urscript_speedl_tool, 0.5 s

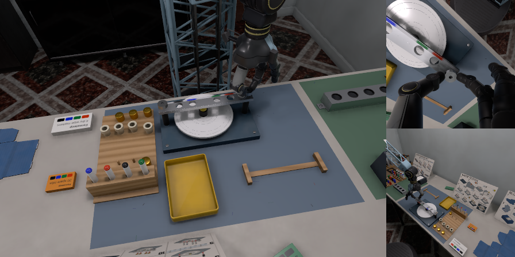R 137 503 569, 0 100 0, 72 0 70, 25, tips 0 -25 175, 30 94 176, 0 23 178, -30 95 176. Base. Camera 620, -4 77 64, 100 6 0

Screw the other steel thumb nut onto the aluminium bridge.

speedl(in_tool([0.000, -0.001, -0.002, 0.00, 0.00, -0.94]), a=5)
rq_move(201)
set_thumb([0.000, -0.013, 0.002])
set_index([0.000, 0.000, 0.000])
set_middle([0.000, 0.016, 0.003])
set_ring([0.000, 0.000, 0.000])
set_base([0.000, 0.000, 0.000])
